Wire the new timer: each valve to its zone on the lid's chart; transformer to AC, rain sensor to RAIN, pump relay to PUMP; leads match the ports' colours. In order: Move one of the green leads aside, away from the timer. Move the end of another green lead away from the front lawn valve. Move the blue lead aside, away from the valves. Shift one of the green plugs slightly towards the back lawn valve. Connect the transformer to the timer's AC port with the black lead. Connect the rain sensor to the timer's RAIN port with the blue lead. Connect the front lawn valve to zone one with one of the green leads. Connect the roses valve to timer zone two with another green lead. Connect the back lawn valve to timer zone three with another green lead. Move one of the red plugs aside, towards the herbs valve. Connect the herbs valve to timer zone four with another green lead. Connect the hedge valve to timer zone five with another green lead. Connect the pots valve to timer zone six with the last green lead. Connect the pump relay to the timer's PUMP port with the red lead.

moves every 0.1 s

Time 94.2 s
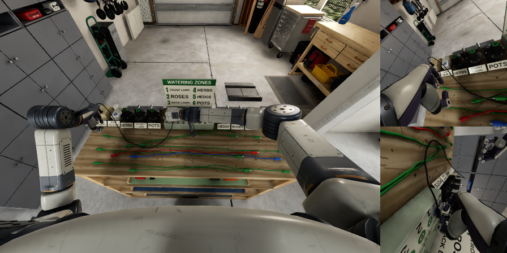C554 R475644376486562577402500482005t518533605i518561606m506544573r490540566l478539559e574584311 L399620337510599504537500407010t517471607i517435608m506457574r490460566l478461560e401624248 E500553

R500510500r500500501
R499508500
R499506500t500505500i500495500
R500505500
R500505500
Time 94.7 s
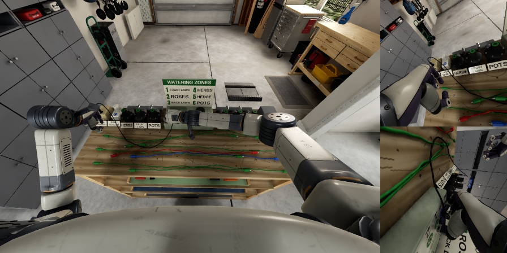C554 R475648376488561578401500484007t517531607i518563608m506544574r490540567l478539560e574589309 L399620337510599504537500407010t517471607i517435608m506457574r490460566l478461560e401624248 E500553

Ri501495500
Ri501495500
Rt501501500i501495500
Rt501503498i501495497r500500499l501500499
Rt502515491i503485490m500500497r500500497l501500497
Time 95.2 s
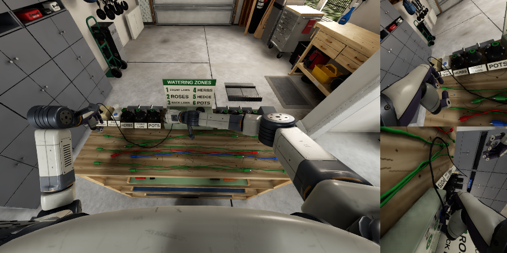C553 R475648377487561578401500484003t517533607i518559608m506544574r490540566l479539560e573589310 L399620337510599504537500407010t517471607i517435608m506457574r490460566l478461560e402625248 E500553

Rt504525483i506477482
Rt505527480i506475480m500500497r500500497l501500497
Rt504528479i506473479m500500497r500500497l501500497
Rt505528479m500500497r500500497
Rm500500497r500500497l500500498
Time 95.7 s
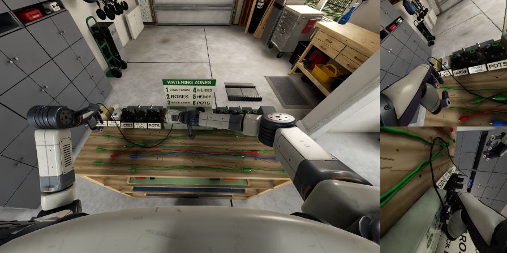C553 R475648377487561578401500484001t517535606i518560608m506544569r490540562l479539555e573589310 L399620337510599504537500407010t517471607i517435608m506457574r490460566l478461560e401625248 E500553

R501503499499501500500m500500497r500500497l500500498
R501496497498504500500
R501487493497507500500m500500497r500501497l500501498
R500476489495512500500t504526480i506473479m500500497
R500470485493516500500t502522483i505476483r500501498l500501498e501499500
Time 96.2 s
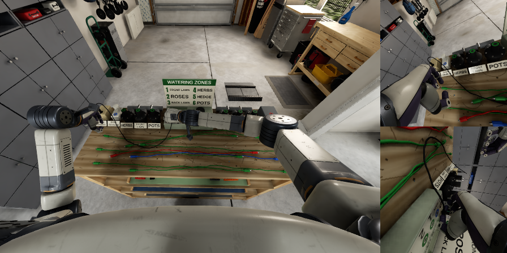C554 R476643374495565576400499494001t519535607i519559608m506544565r490540558l479540552e575590308 L399620336510599504537500407010t517471607i517435608m506457574r490460566l478461560e401624248 E500553

R499468482492518500500t501519487i504480487m500500497r500501497l500501498
R499469481492518500500t501515490i503483490
R498472480491518500500t501515490i503484490m500501498r499501499l500501499
R498473479491518501500m500502499r499502500l500501500
R498475480492518502500t501518488i503482488m500501500
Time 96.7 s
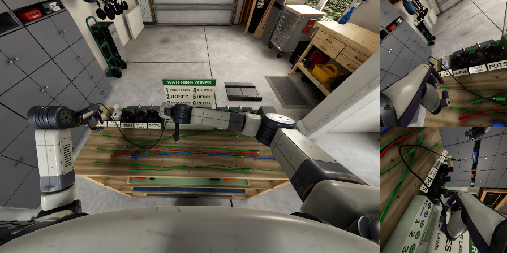C554 R476630364515574565402500522002t518535607i519559608m506544562r490541555l478541550e572589309 L399621337510599504537500407010t517471607i517435608m506457574r490460566l478461560e401625248 E500553

R499477481493518503500
R499480482493518504500r500501500
R499481483492519505500
R498482485492518505500e483498503
R498483486492518505500t501514491i502485491e483497503
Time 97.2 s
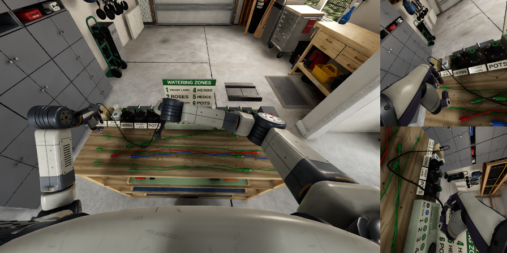C554 R476619354527584547415498552002t517535606i519559608m506545562r490543555l478542550e564590310 L399621337510599504537500407010t517471607i517435608m506457574r490460566l478461560e401625248 E500553

R498484488493517505500t502513492
R498485489493517506500i502486491
R498486491493517506500
R498487493492517507500m500500501
R497489495492517508500
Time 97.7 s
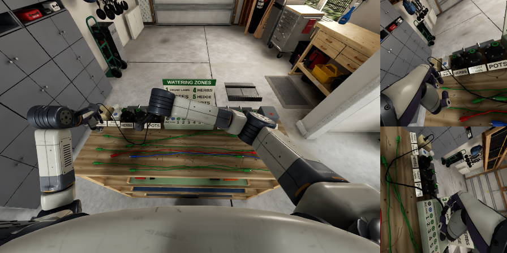C554 R475612348529592527435498576003t518534606i518558608m506545562r490543555l478542550e556590311 L399620337510599504537500407010t517471607i517435608m506457574r490460566l478461560e401625248 E500553

R497490497493517508500
R497491501493516509500
R497493504494516510500e495496502
R498496507495515511500e501492504
R498497509496514512500e502498501
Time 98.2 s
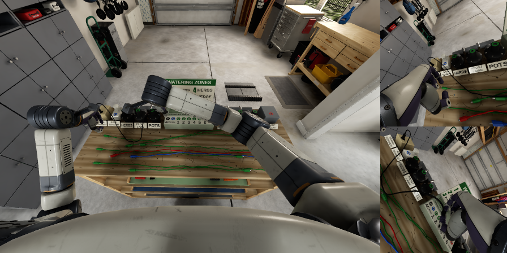C554 R473607347516598507462500592003t518534606i518558608m506545563r490543555l478542550e552589311 L399620337510599504537500407010t517471607i517435608m506457574r490460566l478461560e402624248 E500553

R498499509497514514500e501507496
R498501509498514514500
R498502510498514514500
R498502510498514514500
R498502511498514514500
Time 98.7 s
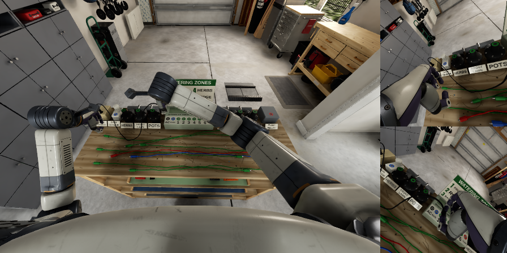C554 R471608352492600501487498599003t518534606i518558608m506545563r490543555l478542550e552594308 L399621337510599504537500407010t517471607i517435608m506457574r490460566l478461560e402625248 E500553

R498504511499514514500
R498505512499514515500
R498506513500514515500
R498508516500514515500
R497511519501513514500
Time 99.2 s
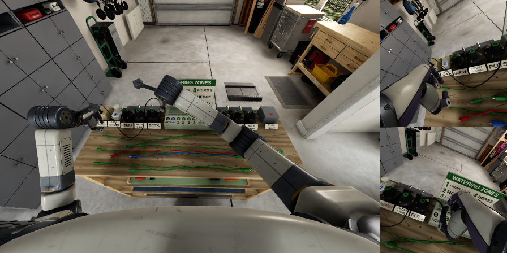C554 R469610358470595504509499600003t518534606i518558608m506545563r490543555l478542550e552602303 L399621337510599504537500407010t517471607i517435608m506457574r490460566l478461560e402625248 E500553

R497519522502512515500
R497528525504512515500e503518487
R498537523505511514500t501516491i503485491
R499542519505510513500t502519489i504482489
R501543513504508511500t502521486i504480486
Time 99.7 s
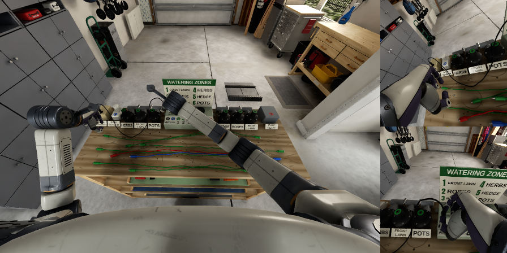C554 R467625371447583518532499595003t518534606i518558608m506545563r490543555l478542550e552611296 L399620337510599504537500407010t517471607i517435608m506457574r490460566l478461560e401624248 E500553

R501538508504505507500t502524483i505478483
R501531505503502504500t503527481i506476481
R501523503502500502500t503523484i505478484m500500499e503505494
R501513502t502519488i504482488m500501498r500501499l500501499e503501498
Rt501515491i503485491e501500500
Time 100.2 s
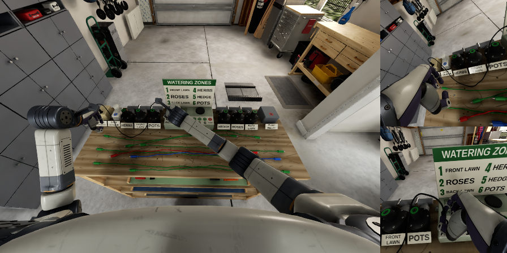C554 R467638374442578524536498593002t517534607i518558608m506545562r490543555l478542550e553616291 L399621337510599504537500407010t517471607i517435608m506457574r490460566l478461560e402624248 E500553

Rt501514492i503486492
Rm500499501l500499501
hold
hold
R500506498i503486491r500499501
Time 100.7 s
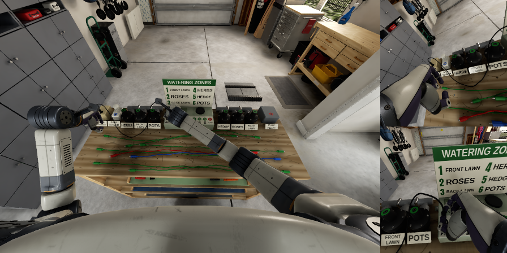C554 R467639374442578524535498593002t517534606i518558608m506545562r490544555l477542550e553616290 L399621337510599504537500407010t517471607i517435608m506457574r490460566l478461560e402625248 E500553

R500512497500500501500
R500513498
R500508501
R500505502
R500504502
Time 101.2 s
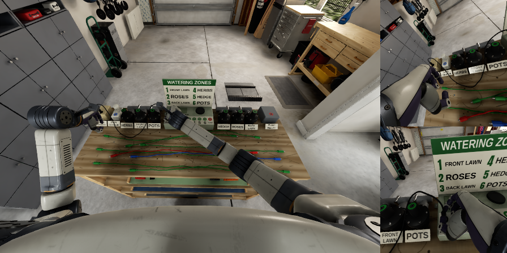C554 R467643374441577524535498593002t517534606i519558608m506545562r490543556l477542551e553618289 L399621337510599504537500407010t517471607i517435608m506457574r490460566l478461560e401625248 E500553

R500503501
R501503501t502515492i503485491l501500500
R501505501t502517491i503483490m500500501
R501506500t502515492i503485491
R500505500t502519489i504482489
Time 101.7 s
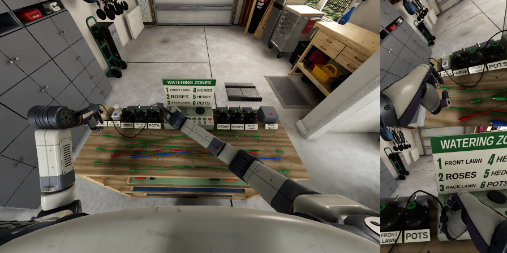C553 R467645374441577524535498593002t517534606i519558608m506545563r490543556l478542551e553618289 L399621337510599504537500407010t517471607i517435608m506457574r490460566l478461560e401625248 E500553

Rt502522487i504480486
Rt503524484i504478483
Rt504527482i506475481
Rt504530478i506472477
R501507500
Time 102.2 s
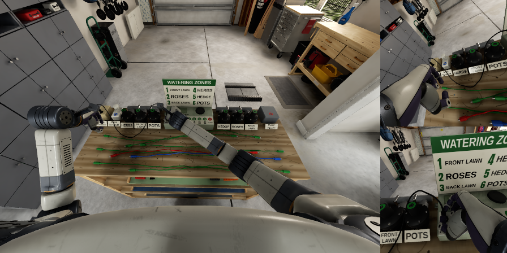C553 R467645374441577524535498593002t517534606i519558608m506545563r490543556l478542551e553618289 L399621337510599504537500407010t517471607i517435608m506457574r490460566l478461560e401625248 E500553

R501510500t505530477
R501512500
R501512500
R500513500
R500511500
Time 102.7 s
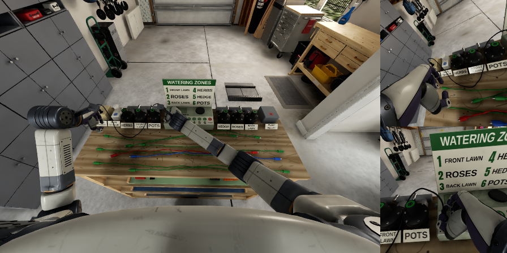C553 R467646374441577524535497594000t522537606i519559608m506545563r490543556l478542551e552618288 L399621337510599504537500407010t517471607i517435608m506457574r490460566l478461560e401625248 E500553

Rt500527479i507471476
hold
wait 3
R501508497
R501509497
R501509496t499525480
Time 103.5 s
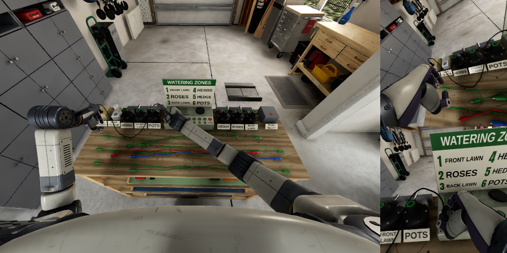C554 R467646374441577525535497594000t522538605i518560608m506545563r490543556l478542551e552619288 L399621337510599504537500407010t517471607i517435608m506457574r490460566l478461560e401625248 E500553

hold
hold
Rt498523483i507469475
hold
R502508498499501499500
R502508498502501498500
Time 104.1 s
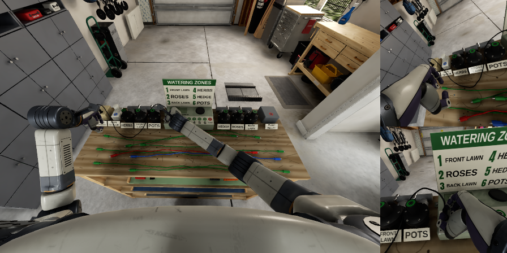C553 R467647374441577525536497593000t522539604i518561608m506545563r490543556l478542551e552619288 L399621337510599504537500407010t517471607i517435608m506457574r490460566l478461560e401625248 E500553

R502508498506501497500
R502509498508500496500e503504495
R502509498507500496500e503504496
R505508499504501497500t502521485i506475480
hold
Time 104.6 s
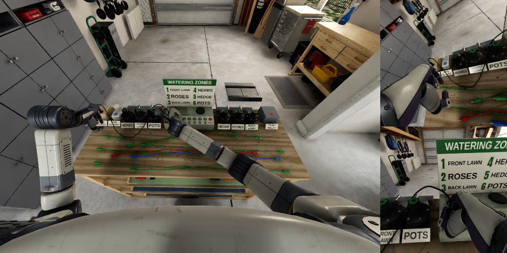C554 R466647374444576534535484592000t521543602i520554606m506546561r490543556l478542551e553620286 L399621337510599504537500407010t517471607i517435608m506457574r490460566l478461560e402625248 E500553

R506507499500501499500
Rt501523481i506475479
hold
hold
R505508500
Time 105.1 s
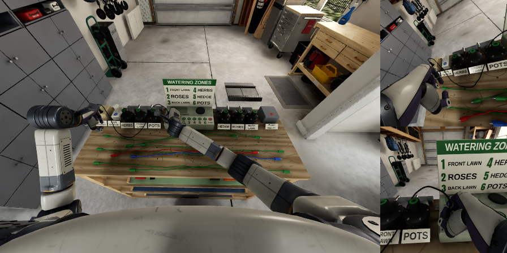C554 R466647374445576535535483592000t521544604i519553606m506545561r490543556l478542551e552620286 L399620337510599504537500407010t517471607i517435608m506457574r490460566l478461560e402624248 E500553

R503508501
R502507502
R501507502i506474478
R500507503t501524480e499497503
R500506503e501496505
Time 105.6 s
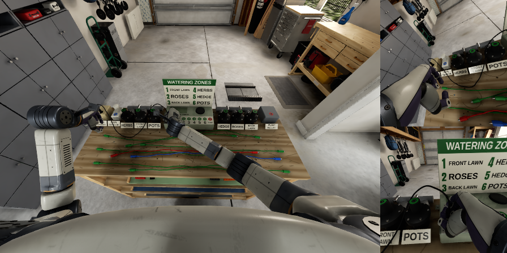C553 R465648374445576534535484592000t521544604i519552607m506545562r490543556l478542551e551619287 L399620337510599504537500407010t517471607i517435608m506457574r490460566l478461560e402624248 E500553

Rt502524479i507474478e501497504
Ri507474477
Rt502524478
hold
R501503500
R501502500t500518485i505480484m500500502r500499502l500499501
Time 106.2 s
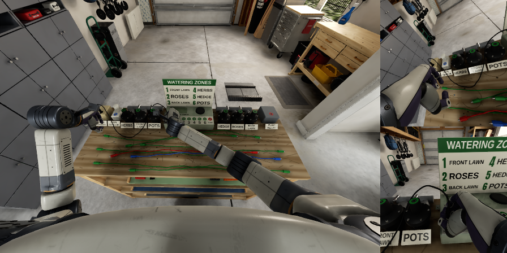C554 R464648375445576535535484592000t521544605i519552607m506545562r490543556l478542551e551618288 L399620337510599504537500407010t517471607i517435608m506457574r490460566l478461560e402625248 E500553

R501500500499500500500t498505496i502493495m500499507r500498506l501498505
R501499500495500501500t496494501i499504500m500499508l500499505
R501498501491500502500t496493502i499506501m500499510r500499508l501499507
R500495501489500503500m500500508r500499505e503489512
R500494501490500502500t498496501i499502500m500500508r500499503l501499503e506485516
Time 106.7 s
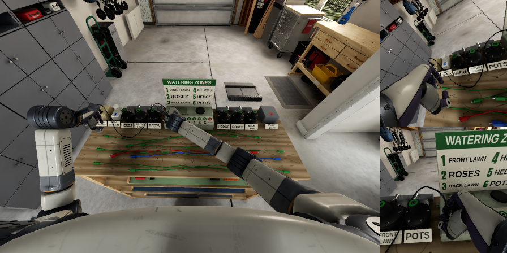C554 R465647375443578525536496593000t518537607i519559609m506543573r490540565l479539559e551616290 L399620337510599504537500407010t517471607i517435608m506457574r490460566l478461560e401625248 E500553

R500495501494500501500t499498500i499500499r500500501e505489512
Rm500501504
hold
Rt500501499i499499499m500500501
hold
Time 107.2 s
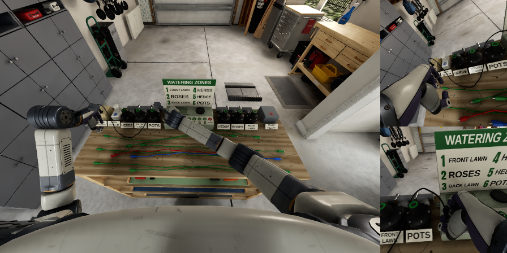C554 R465646375443579522536500593001t517535607i518559608m506544577r490540566l479539559e552614293 L399620337510599504537500407010t517471607i517435608m506457574r490460566l478461560e401625248 E500553

Ri500498499m500500499
R500499500t501504498i501496498m500500497r500500499l500500499
R501496500t501508496i501493496r500500497l500500497
R502493500t501509496i501492496m500500497
R502492500t501506497i501495497m500500497r500500497l501500497
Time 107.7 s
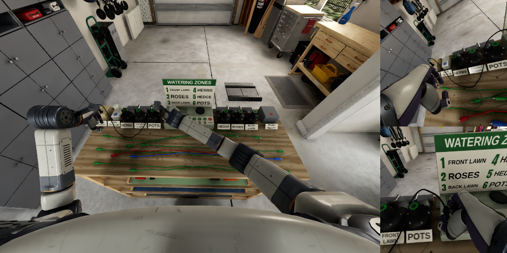C554 R465644375443579522536500593000t518537606i519556607m506544573r490540563l479539557e553613293 L399620337510599504537500407010t517471607i517435608m506457574r490460566l478461560e401625248 E500553

R502494499i501496498m500500497r500500497l501501498
R501495499t500504498m500500497l501501498
R501495499t500506497i501495498m500500497r500500497l500500498
R502495499m500500497l500500498
R502496499m500500497r500500497l500500498
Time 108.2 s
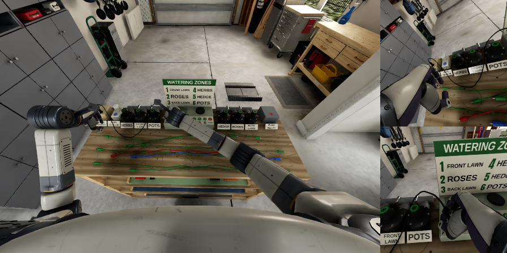C554 R466642374443579522536499593000t518539605i519554606m507544567r491540559l479540554e554613294 L399620337510599504537500407010t517471607i517435608m506457574r490460566l478461560e402624248 E500553

R502498500t500504499i500497499m500500497l500501498
Rt500502500m500500497r499501498
Ri500499500l500501499
Rt500501500m500500501r499502500l500501500
Rm500500503r500501502l500500502
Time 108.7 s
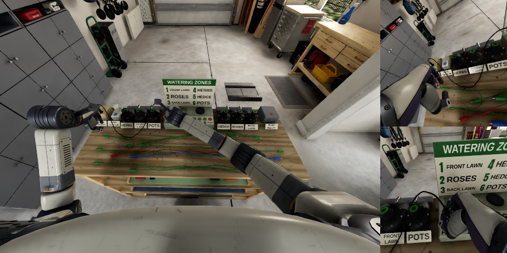C554 R466641374443579522536500593000t518540605i519553607m507545564r490541557l478541552e554613294 L399620337510599504537500407010t517471607i517435608m506457574r490460566l478461560e401624248 E500553

Rm500499503
Ri500499500m500499503r500500503l501499503
R501496499501497496500t500507497i501494497m500499503
R501491498502494491500t502514491i503487491m500500502r500500501l500500501
R502488499504491487500t503520486i505482486m500501499r500500498l500500498
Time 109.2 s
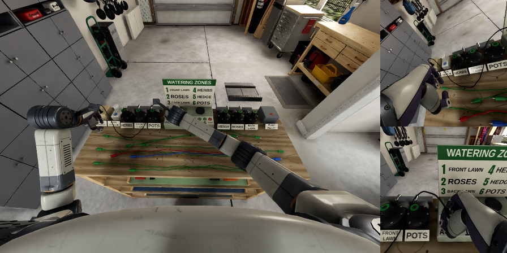C554 R467639374448583521531495595000t518541605i519552607m507544566r490542561l478540555e555612295 L399620337510599504537500407010t517471607i517435608m506457574r490460566l478461560e401624248 E500553

R503489499505490485500m500501498
R504491500505490484500t503520486i504483487m500501498r500501497l500501498
R504493500504490484500l500501498e503484513
R504495501504490484500t503520485i504482487m500500499r500501498e504484513
R504497501504490484500
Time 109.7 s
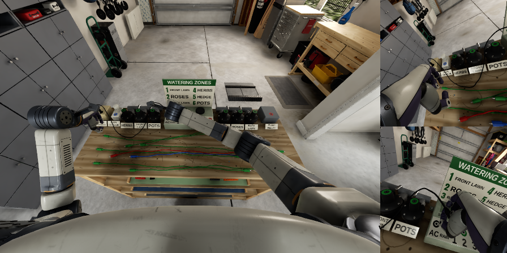C554 R470636374469593521510481598000t519542606i519551607m507545563r490542557l478541552e557605301 L399621337510599504537500407010t517471607i517435608m506457574r490460566l478461560e401624248 E500553

R505499501505490485500t503521485
R505499502505490485500i504482486
R505500502505490484500
R504500502504490484500t503519487i504483488m500500499r500501499l500501499
R504501501504490484500t502515490i503487491
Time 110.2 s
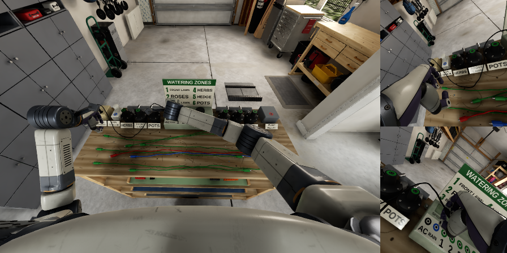C554 R473635375490596525488474596000t518542606i519551607m507545563r490543556l478542551e557599305 L399620337510599504537500407010t517471607i517435608m506457574r490460566l478461560e401624248 E500553

R504501502505490484500
R505501502505490485500i503487491
R505502502505490485500e501488507
R505502501504490485500
R504502502504490485500
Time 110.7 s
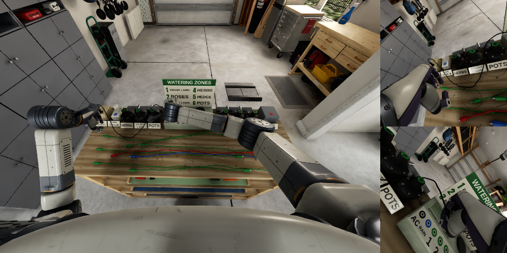C554 R476636376511594533464473589000t518542606i519551607m507545562r490543556l478542550e558594308 L399620337510599504537500407010t517471607i517435608m506457574r490460566l478461560e401625248 E500553

R504503502505490484500
R504503502505490484500
R505504501505490484500
R505505502504490485500m500500501
R506507502504490485500
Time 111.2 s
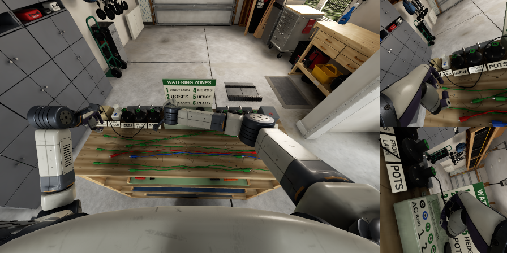C554 R479638377531584545440480578000t518542606i519551607m507545562r490543556l478542550e558590310 L399621337510599504537500407010t517471607i517435608m506457574r490460566l478461560e401625248 E500553

R506507503505490485500
R505509502505490484500t502518487i504484488e498492504
R504511502505490484500t503521485i505482486
R503513502504490485500t503521484i505481485
R502515502504490485500
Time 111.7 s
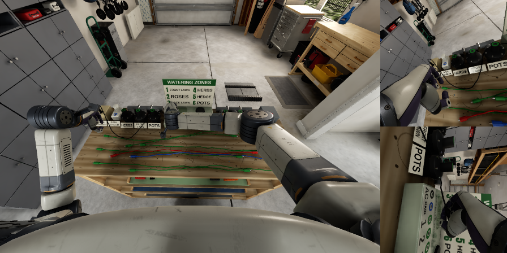C554 R482643379543569558424493564000t518542606i519551607m507545563r490543556l478542550e557587312 L399620337510599504537500407010t517471607i517435608m506457574r490460566l478461560e402625248 E500553

R501516501504492487500t503521484
R500515500503495491500
R500510500501497496500
hold
R500501500500500500500
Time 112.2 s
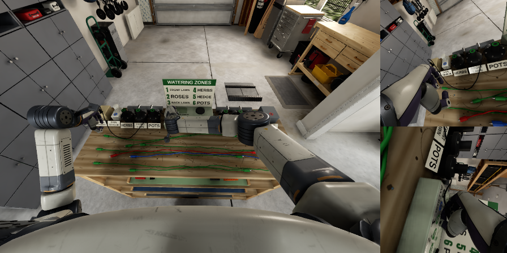C554 R483648380546562564419500559000t518542606i519551607m507545563r490543556l478542550e554589311 L399620337510599504537500407010t517471607i517435608m506457574r490460566l478461560e401624248 E500553

R500500500
hold
R500500500
R500501500
Rt502516488i503485489m500499502r500499501l501499501
R500501500t500502495i500500496m500498504r500499502l501498505
Rt499486500i498514500m500499509r500496507
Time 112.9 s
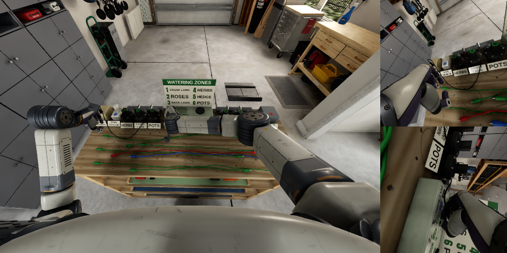C554 R482648380546562564419500559000t518542606i519552607m507544564r490542557l478541552e554589311 L399620337510599504537500407010t517471607i517435608m506457574r490460566l478461560e401625248 E500553

Rt499483501i498518501m500499506r500498506l500498505
Rt499484503i498516501m499500506l500499502
Ri499509499m499500505r500500502l500500502
Rt500495500i500502500m500500505r500500502l500500502
Ri500499500m500500503r500500502
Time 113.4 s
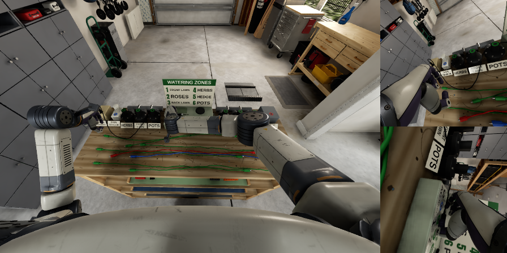C554 R482648380546562564419500559018t517524607i517572608m506543573r490540563l478540557e554589311 L399620337510599504537500407010t517471607i517435608m506457574r490460566l478461560e401624248 E500553

R500498500t500498499r500500502
R500494500t500500499r500500502l501500501
R500488500t500501500
R500484500
R500481500t500501500l500500501e504488505
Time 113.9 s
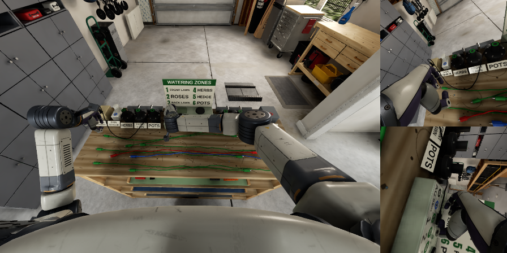C554 R482644380546562564419500559018t517523606i517570608m506543574r490540566l479539559e555587312 L399620337510599504537500407010t517471607i517435608m506457574r490460566l478461560e401624248 E500553

R500481500
R500486500
R500494500
hold
hold
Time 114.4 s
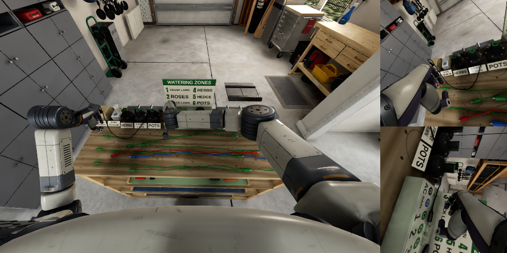C554 R482638380546562564419500559017t517524606i517570608m506543574r490540566l479539560e556584313 L399621337510599504537500407010t517471607i517435608m506457574r490460566l478461560e401625248 E500553

hold
R501500500
R502500500 B500502500
R504500500 B500504500
R505500500 B500507499
R507500500 B500508499
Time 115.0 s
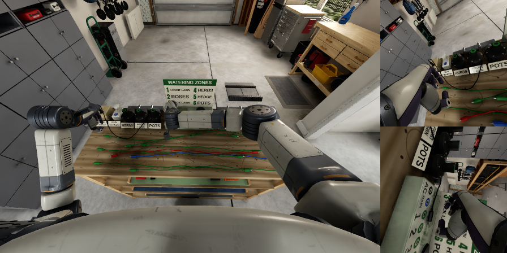C554 R484638380546562564419500559017t517524606i517570608m506543574r490540566l479539560e558584313 L399620337510599504537500407010t517471607i517435608m506457574r490460566l478461560e401625248 E500553

R508500500 B500510499
R510500500 B500511499
R512500500 B500513499
R513500500 B500514499
R514500499 B500515499
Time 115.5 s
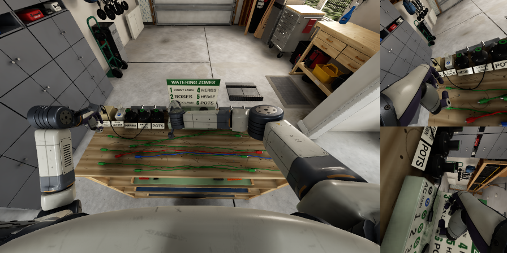C554 R489638380546562564419500559017t517524606i517570608m506543574r490540566l479539560e563584313 L399620337510599504537500407010t517471607i517435608m506457574r490460566l478461560e401625248 E500553

R514500499500499500500 B501516499
R515500500e515496500 B501517499
R516501501e514495500 B500517499
R516500500 B500517499
R515499499 B500517499
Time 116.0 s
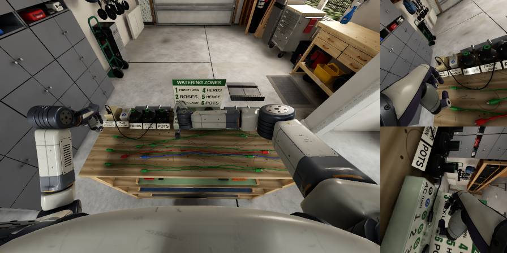C554 R496638379546562564419500558017t517524606i517570608m506543574r490540566l479539560e570582312 L399621336510599504537500407010t517471607i517435608m506457574r490460566l478461560e401624248 E500553

R515500500 B500517498
R515500500 B500516498
R513501500 B500515499
R513500500 B500514499
R511500500 B500512499
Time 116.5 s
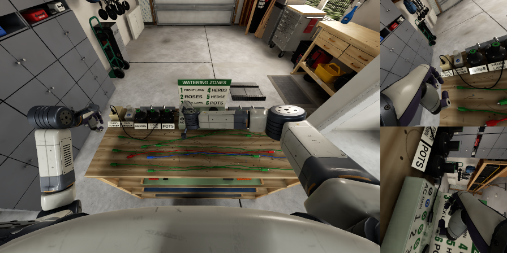C554 R504638379546562564419500558017t517524606i517570608m506543574r490540566l479539560e578582311 L399621337510599504537500407010t517471607i517435608m506457574r490460566l478461560e402625248 E500553

R510500500 B500511499
R509500500500499500500 B500509500
R508500500 B500507500
R506500501 B500505500
R503500500 B500504499
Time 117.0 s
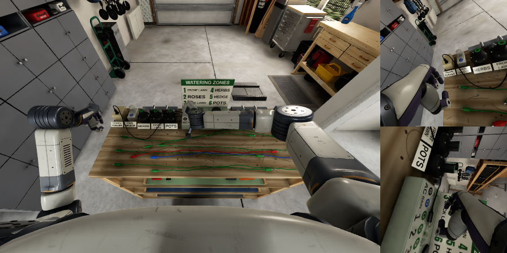C554 R509638379545562564418500557017t517524606i517570608m506543574r490540566l479539560e582582310 L399621337510599504537500407010t517471607i517435608m506457574r490460566l478461560e402625248 E500553

hold
hold
hold
R501501501500508500500t500504500i500495500
R502502502500516500500
